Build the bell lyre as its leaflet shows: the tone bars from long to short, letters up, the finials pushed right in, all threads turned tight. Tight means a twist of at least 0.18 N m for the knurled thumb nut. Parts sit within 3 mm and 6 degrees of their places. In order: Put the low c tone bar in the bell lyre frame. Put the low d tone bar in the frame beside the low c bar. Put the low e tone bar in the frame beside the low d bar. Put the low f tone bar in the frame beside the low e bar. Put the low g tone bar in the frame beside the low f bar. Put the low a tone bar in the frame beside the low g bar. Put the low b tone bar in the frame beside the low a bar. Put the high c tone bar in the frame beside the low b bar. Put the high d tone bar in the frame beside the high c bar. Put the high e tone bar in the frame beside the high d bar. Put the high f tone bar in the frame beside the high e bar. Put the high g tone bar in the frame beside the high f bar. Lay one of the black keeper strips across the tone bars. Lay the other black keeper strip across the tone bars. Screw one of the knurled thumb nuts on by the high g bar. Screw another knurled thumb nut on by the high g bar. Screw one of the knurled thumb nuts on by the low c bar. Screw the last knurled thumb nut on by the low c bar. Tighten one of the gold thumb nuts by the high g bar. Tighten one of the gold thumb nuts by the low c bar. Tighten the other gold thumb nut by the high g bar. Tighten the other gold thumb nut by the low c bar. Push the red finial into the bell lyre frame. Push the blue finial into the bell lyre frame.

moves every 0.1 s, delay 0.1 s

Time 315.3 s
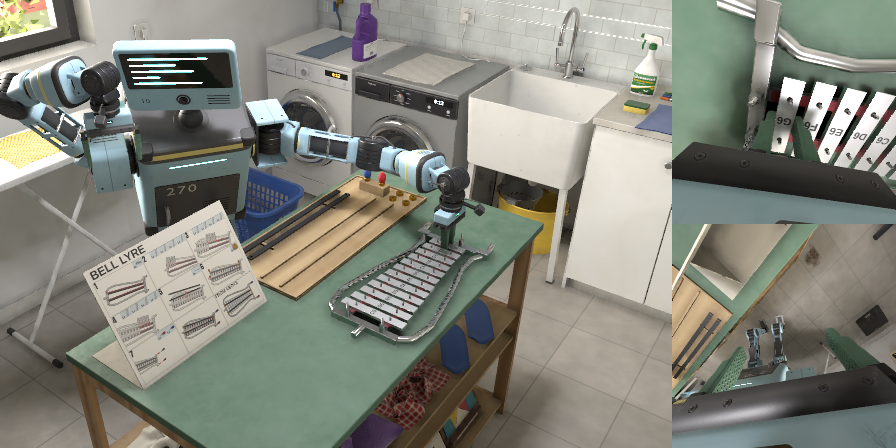C530 R356687653499600499407499463110e287654681 L578773691500600500441500419024e523723745

L501500500500500500503
hold
L499498499
L500496500
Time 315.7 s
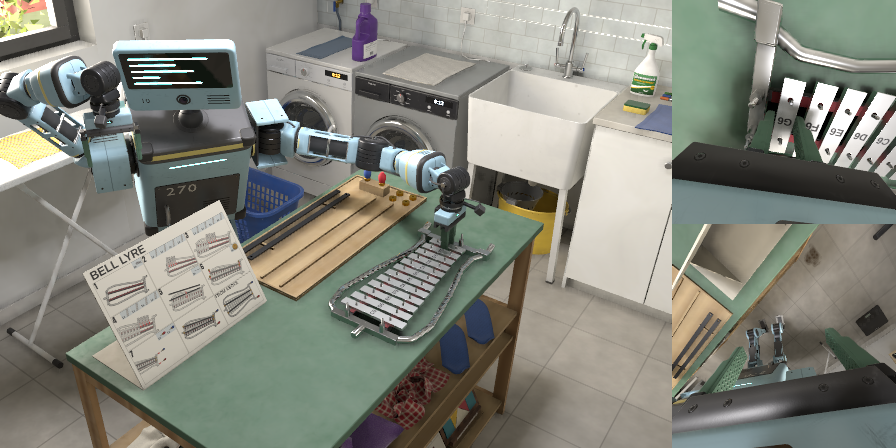C530 R356687653499600499407499463110e287654681 L578773691500600500441500419027e523723744

L500493501
L500492500
L500490500
L500488500
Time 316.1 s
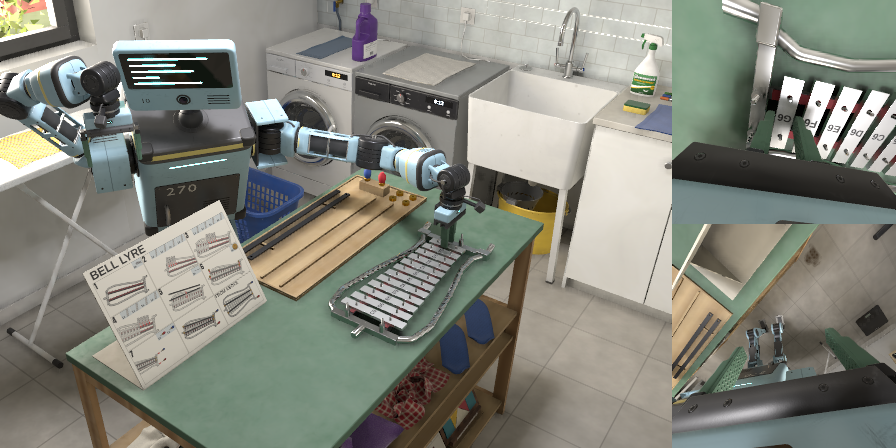C530 R356687653499600499407499463110e287654681 L578770691500600500441500419027e523722744

L500483500
L500480500
L500479500
L500479500
